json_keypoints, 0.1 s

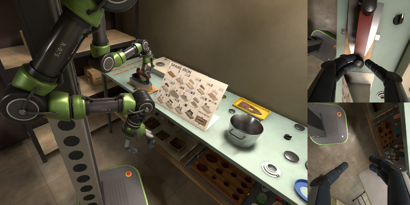R 161 -217 152, 31 1 -95, 95 4 31, 49, tips 0 -34 146, 12 32 147, -12 32 147. L 389 452 145, 0 0 -100, 88 48 0, 22, tips 0 23 145, 12 -15 146, -12 -17 147. Base. Camera 13 -731 775, 28 76 -59, 95 -31 4
{"right": {"points": [123.8, -218.3, 266.1, 127.8, -218.4, 141.3, 193.6, -215.8, 162.6], "thumb": [0.0, -33.9, 145.8], "index": [11.5, 32.5, 146.7], "middle": [-11.5, 32.5, 146.7]}, "left": {"points": [388.7, 452.1, 265.4, 407.0, 462.2, 145.4, 370.5, 442.4, 145.4], "thumb": [0.0, 22.9, 145.2], "index": [11.5, -14.6, 146.5], "middle": [-11.5, -16.8, 147.3]}, "base": [0.0, 0.0, 0.000]}

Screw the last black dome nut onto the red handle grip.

{"right": {"points": [124.0, -217.9, 266.1, 127.9, -218.2, 141.3, 194.0, -215.5, 162.6], "thumb": [0.0, -34.2, 145.9], "index": [11.5, 32.8, 146.7], "middle": [-11.5, 32.8, 146.7]}, "left": {"points": [388.9, 452.3, 265.2, 404.4, 457.6, 145.2, 373.3, 447.3, 145.2], "thumb": [0.0, 15.9, 143.2], "index": [11.5, -10.6, 144.5], "middle": [-11.5, -9.8, 144.3]}, "base": [0.0, 0.2, 0.000]}
